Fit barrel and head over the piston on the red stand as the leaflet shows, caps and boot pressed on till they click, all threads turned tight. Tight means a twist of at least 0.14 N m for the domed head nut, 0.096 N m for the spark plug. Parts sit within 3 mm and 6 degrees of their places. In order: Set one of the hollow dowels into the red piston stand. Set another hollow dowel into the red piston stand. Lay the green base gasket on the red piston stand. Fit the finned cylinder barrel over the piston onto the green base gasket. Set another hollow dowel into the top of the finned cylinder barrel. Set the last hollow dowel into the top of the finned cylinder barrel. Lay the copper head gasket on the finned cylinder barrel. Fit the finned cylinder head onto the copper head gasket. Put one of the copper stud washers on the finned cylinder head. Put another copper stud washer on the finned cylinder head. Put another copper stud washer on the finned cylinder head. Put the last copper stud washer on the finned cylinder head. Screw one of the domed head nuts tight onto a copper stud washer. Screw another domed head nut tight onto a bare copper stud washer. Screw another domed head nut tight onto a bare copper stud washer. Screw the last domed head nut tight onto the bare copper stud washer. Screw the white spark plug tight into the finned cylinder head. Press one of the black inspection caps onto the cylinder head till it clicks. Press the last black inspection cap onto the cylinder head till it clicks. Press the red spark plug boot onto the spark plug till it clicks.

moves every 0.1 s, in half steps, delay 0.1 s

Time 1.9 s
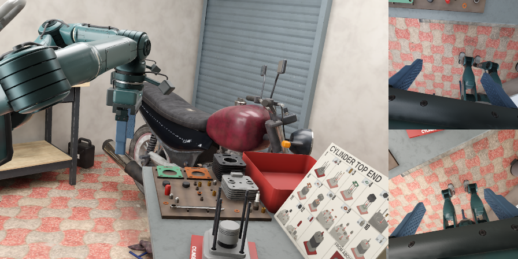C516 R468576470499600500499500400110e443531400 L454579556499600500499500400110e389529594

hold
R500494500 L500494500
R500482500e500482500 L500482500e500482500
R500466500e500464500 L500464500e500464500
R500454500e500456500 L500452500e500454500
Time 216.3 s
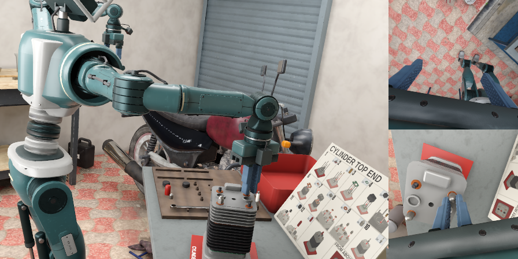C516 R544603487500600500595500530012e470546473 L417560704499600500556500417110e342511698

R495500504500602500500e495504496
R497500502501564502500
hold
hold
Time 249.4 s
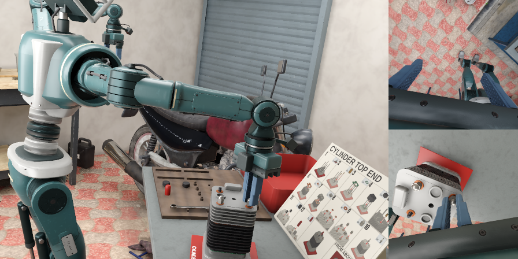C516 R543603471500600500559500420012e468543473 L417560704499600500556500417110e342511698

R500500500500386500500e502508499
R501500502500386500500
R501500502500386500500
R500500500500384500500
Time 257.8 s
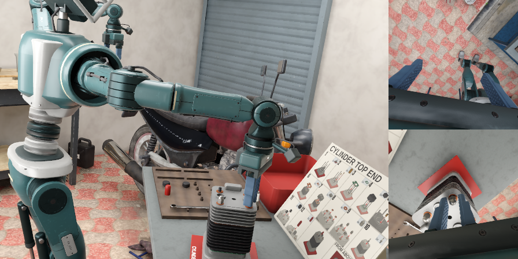C516 R543603471500600500456500410020e468545472 L417560704499600500556500417110e342511698

hold
R500500500500504500480
R500500500500516500500
R500500500500554500500
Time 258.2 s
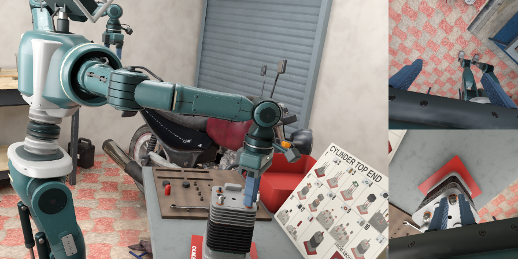C516 R543603471500600500454500411015e468545473 L417560704500600500556500417110e342511698

R499500498500592500500e499506498
R499500498500610500500
R499500498500616500500
R499500498500616500500
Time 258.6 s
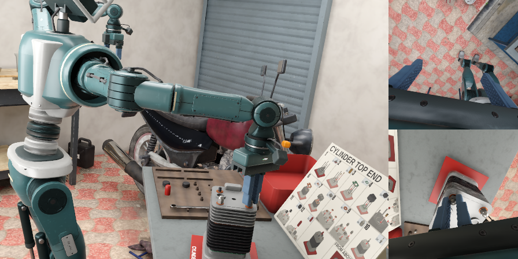C516 R543603471500600500408500461012e468545472 L417560704499600500556500417110e342511698

R499500498500614500500
R499500498500614500500
R499500498500614500500e499506498
R499500498500614500500
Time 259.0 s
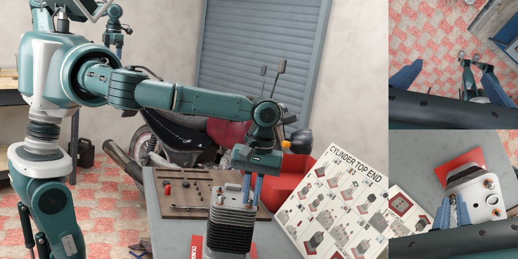C516 R543603471500600500411500545012e468545472 L417560704500600500556500417110e342511698

R499500498500616500500
R499500498502616499500
R499500498502614499500
R499500498501614502500
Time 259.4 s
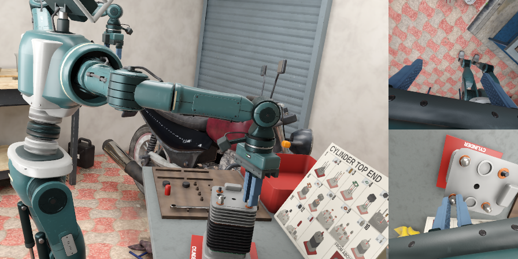C516 R543603471501600500476500597012e467544472 L417561704499600500556500417110e342511698

R499500498501614502500
R499500498501614502500
R499500498500614500500e499506498
R499500498500616500500
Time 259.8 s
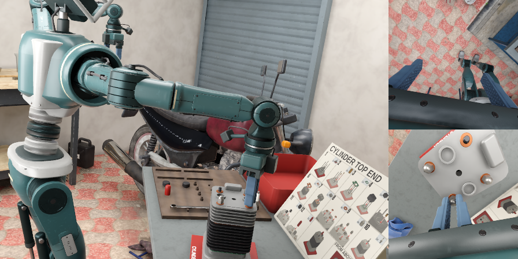C516 R543603471500600500558500581012e468544472 L417561704499600500556500417110e342511698

R499500498501614502500
R499500498501614502500
R499500498500616500500
R499500498500614500500
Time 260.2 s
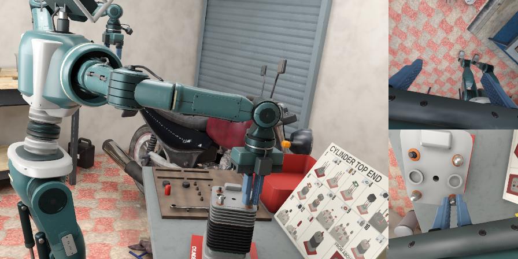C516 R543603471500600500600500508012e468544472 L417560704499600500556500417110e342511698

R499500498501614502500
R499500498501614502500e503504500
R499500498500606500500
R499500498500568500500
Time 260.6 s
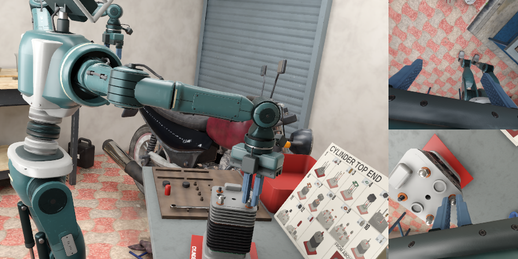C516 R543603471500600500571500430012e467544472 L417561704499600500556500417110e342511698

hold
hold
hold
R499500498498452501510
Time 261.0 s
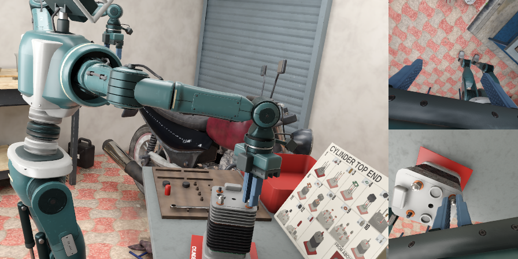C516 R543603471500600500556500417012e467543472 L417560704500600500556500417110e342511698

R499500498498404501508
R501500502500386500500
R501500502500384500500e502508499
R501500502500384500500
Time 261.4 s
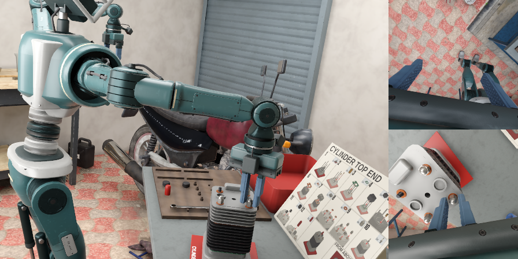C516 R543603471500600500592500460020e468543473 L417560704500600500556500417110e342511698

R501500502500384500500
R500500500500384500500
R500500500500384500500
R500500500500384500500
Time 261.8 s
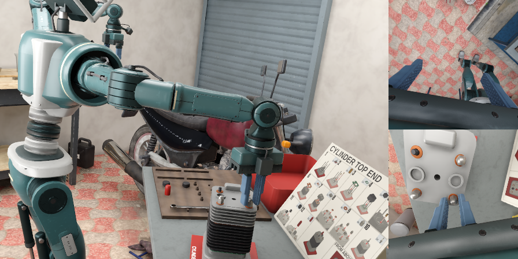C516 R543603471500600500584500554020e468544473 L417560704499600500556500417110e342511698

R500500500499384498500
R500500500499384498500e496504498
R500500500500384500500
R500500500500384500500
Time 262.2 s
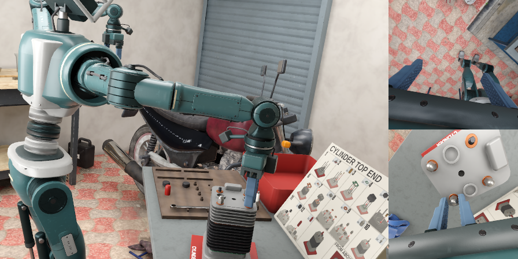C516 R543603471500600500512500599020e468544472 L417561704499600500556500417110e342511698

R500500500500384500500
R500500500500386500500
R500500500500386500500e500504500
R500500500500384500500
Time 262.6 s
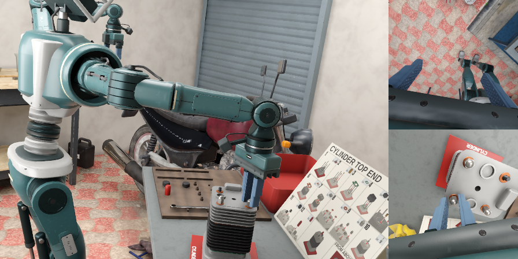C516 R543603471500600500432500573020e468544472 L417560704500600500556500417110e342511698

R500500500500384500500
R500500500500384500500
R500500500499384498500e500508497
R500500500499384498500
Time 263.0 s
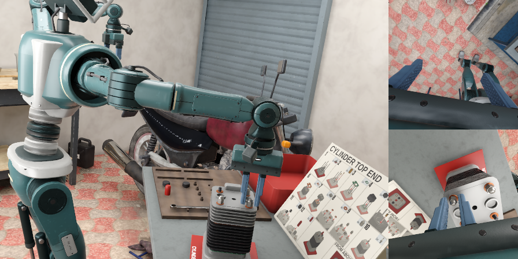C516 R543603471500600500400500506020e468544473 L417560704500600500556500417110e342511698

R501500502500384500500
R500500500500384500500
R500500500500392500500
R500500500500434500500
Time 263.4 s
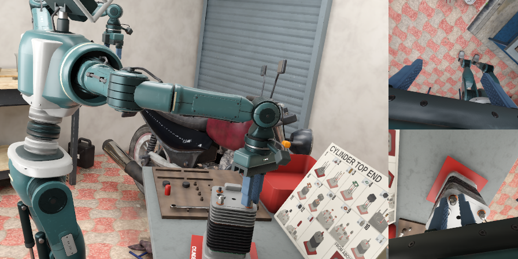C516 R543603471500600500440500420020e468545472 L417560704499600500556500417110e342511698

hold
hold
hold
R500500500500504500480
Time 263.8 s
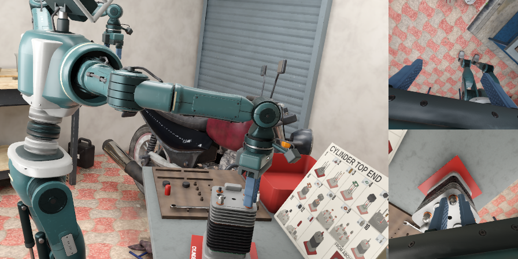C516 R543603471500600501456500410020e468545472 L417560704499600500556500417110e342511698

R500500500500514500500
R500500500500554500500
R499500498500594500500
R499500498500610500500e502504499
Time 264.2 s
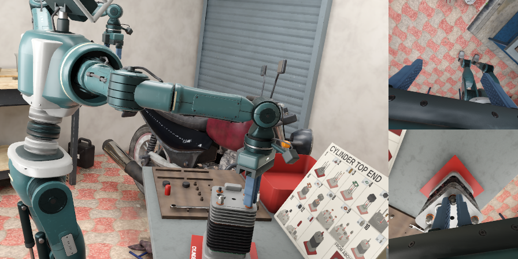C516 R543603471500600500433500426013e468544472 L417560704500600500556500417110e342511698

R499500498500614500500
R499500498501616502500
R499500498501616502500
R499500498500614500500
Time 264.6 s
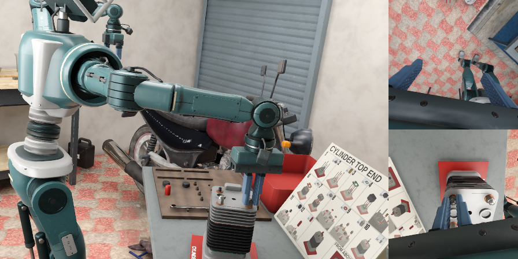C516 R543603471500600501400500503012e468545472 L417560704499600500556500417110e342511698

R499500498500614500500
R499500498500614500500e502504499
R499500498500614500500
R500500500501614502500
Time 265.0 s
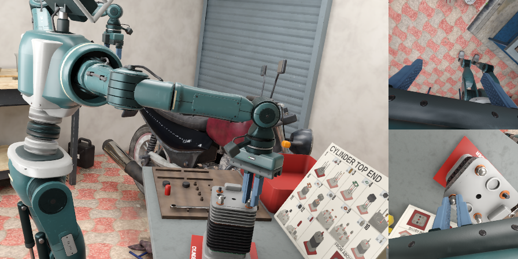C516 R543603471500600500437500578012e467545472 L417561704499600500556500417110e342511698

R499500498501616502500
R499500498500614500500
R499500498500614500500
R499500498500614500500e502504499
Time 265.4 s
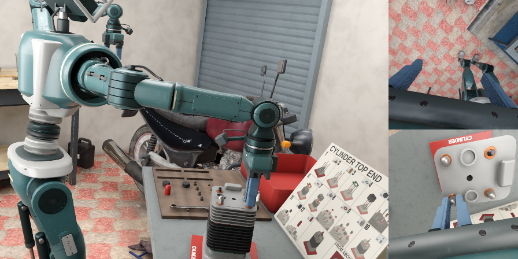C516 R543604471500600500519500598012e468544472 L417560704499600500556500417110e342511698

R499500498501614502500
R499500498501614502500
R499500498500614500500
R499500498500616500500
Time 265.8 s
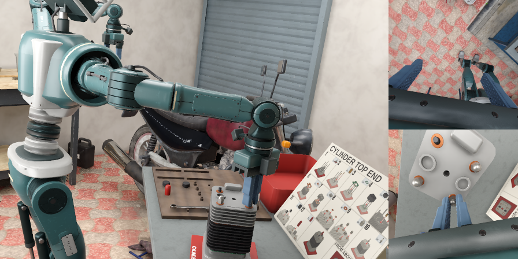C516 R543604471500600500587500549012e468544472 L417560704499600500556500417110e342511698

R499500498501614502500e500504500
R499500498501616502500
R499500498500612500500
R500500500500500500500
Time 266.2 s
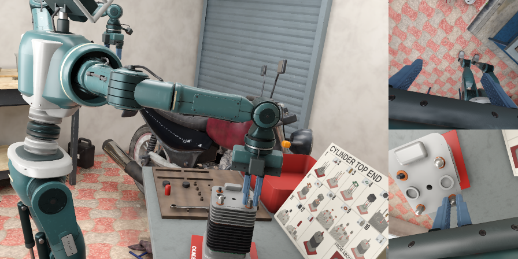C516 R543604471500600500594500466014e467544472 L417561704499600500556500417110e342511698

hold
hold
hold
hold
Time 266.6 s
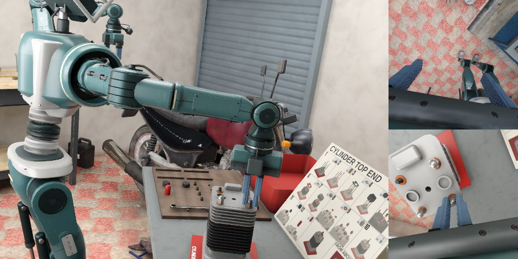C516 R543604471500600500597500477013e468544473 L417560704500600500556500417110e342511698

R501500502500502500500
R501500502500506500500
R501500502500512500500
hold
hold
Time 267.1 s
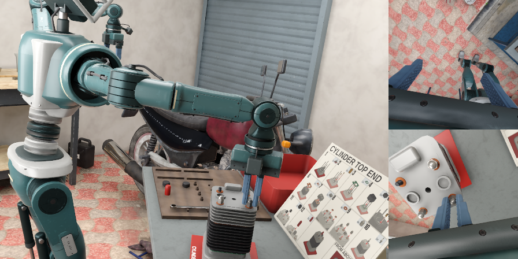C516 R543604471500600500596500472013e468544473 L417560704500600500556500417110e342511698

R501500502500502500511
hold
hold
hold
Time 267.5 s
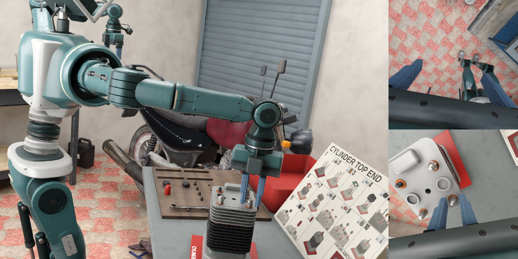C516 R543604471500600500596500472024e468544473 L417560704499600500556500417110e342511698

R500496500
R500482503
R502466509500496500500
R506466525500476500500
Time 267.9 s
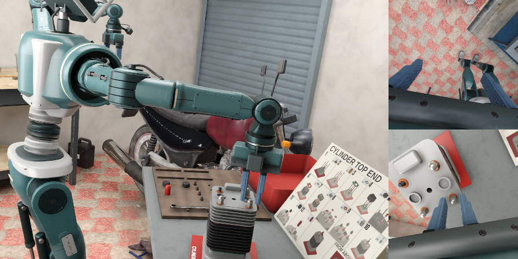C516 R543601472500600500596500472024e468544473 L417560704499600500556500417110e342511698

R509476543500454500500
R513488555500438500500
R514496559500432500500
R512500560500432500500
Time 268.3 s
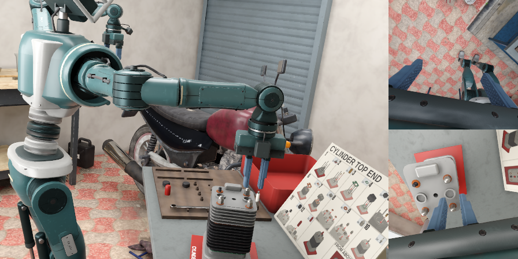C516 R546596483500600500599500515024e471545474 L417560704499600500556500417110e342511698

R512500560500430500500
R513500555500432500500
R512504553500434500500
R514514562500436500500
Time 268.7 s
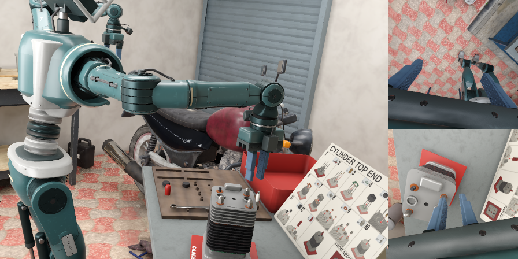C516 R548597496500600500578500562024e476547477 L417560704499600500556500417110e342511698

R516526572500436500500
R516538572500440500500
R514544566500440500500
R514544559500438500500
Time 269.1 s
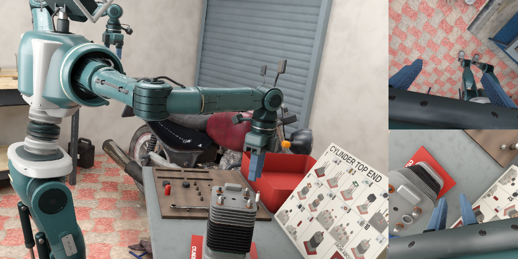C516 R551603509499600500547501589024e481550480 L417560704499600500556500417110e342511698

R514544556502432499500
R513546558502432499500
R514550562500430500500e531516529
R515552564500430500500e533518535
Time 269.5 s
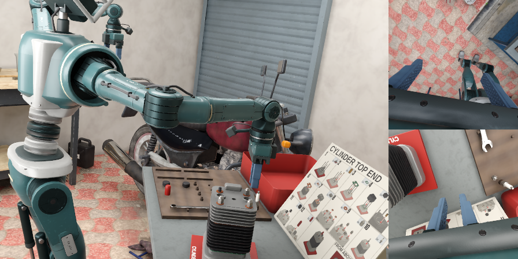C516 R554613522499600500497500600024e487555486 L417560704500600500556500417110e342511698

R516548565499432498500
R513552565499432498500
R515552564500430500500 L500500500
R516552565500430500500
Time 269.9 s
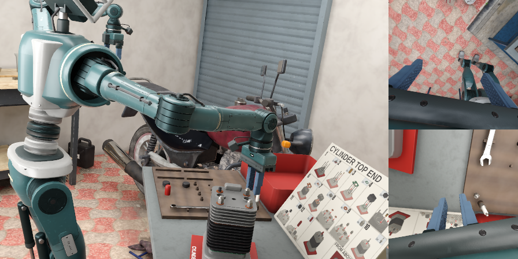C516 R557625537500600500447500585024e494560494 L417560704500600500556500417110e342511698

R515550564500430500500
R512544553500434500500
R508536541500444500500
R507530530502466499500
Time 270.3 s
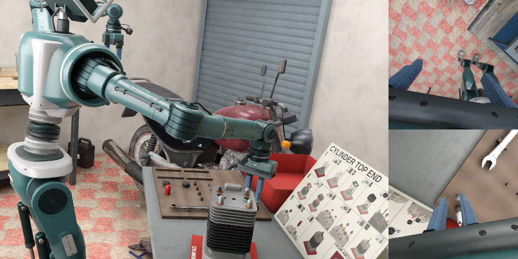C516 R560636550499600500410500544024e501567506 L417561704500600500556500417110e342511698

R504524519502486499500
R503514510
hold
hold
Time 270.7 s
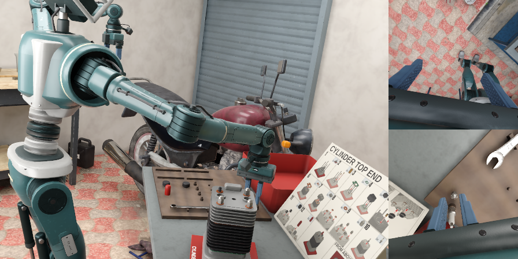C516 R561639553500600500407500538024e502569509 L417561704499600500556500417110e342511698

hold
R498514501500504500497
R498528501500504500497
R498532501
R500526500
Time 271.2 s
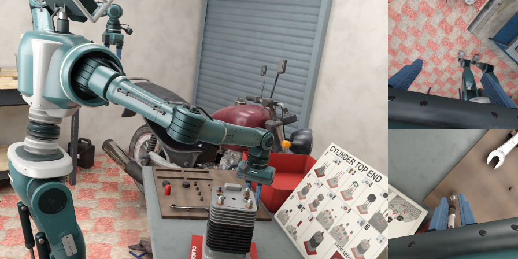C516 R560643553500600500408500540021e502571510 L417561704500600500556500417110e342511698

R500514500
hold
R500500500
hold
R500500500499500498479
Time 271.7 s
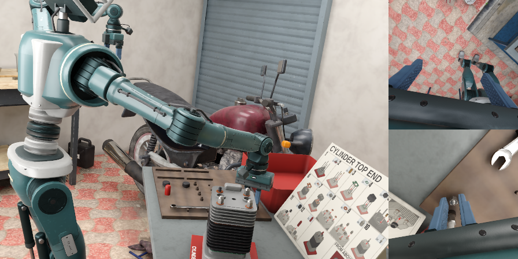C516 R560646553500600500408500540021e502572510 L417561704500600500556500417110e342511698

hold
hold
hold
R499498498
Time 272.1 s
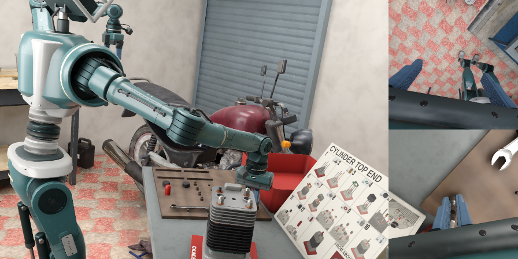C516 R560646553501600500408501540012e502572510 L417561704500600500556500417110e342511698

R498482494
R493462488501498502500
R480442463501480502500
R468430439498458501500
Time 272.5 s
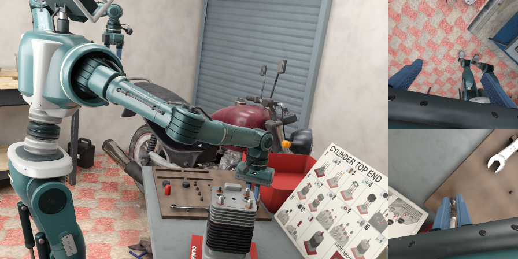C516 R558638550500600500406500534012e500568504 L417561704499600500556500417110e342511698

R461422424498450501500
R459424421500450500500
R458426419500450500500
R456426418500450503500
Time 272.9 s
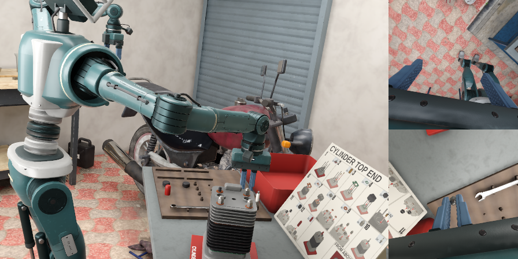C516 R550622532501600500400501496012e489557488 L417561704499600500556500417110e342511698

R458426419500450503500
R459428421498450501500
R459428421498444501500
R459430421500442503500
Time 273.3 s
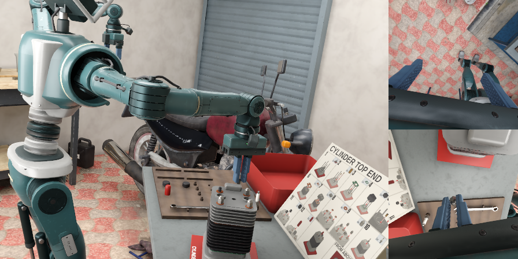C516 R541605515501600499409500458012e475547477 L417561704499600500556500417110e342511698

R455442416500448503500
R455456412500454500500e429476468
R457478415500452500500e431478474
R461498424498448501500e441482481
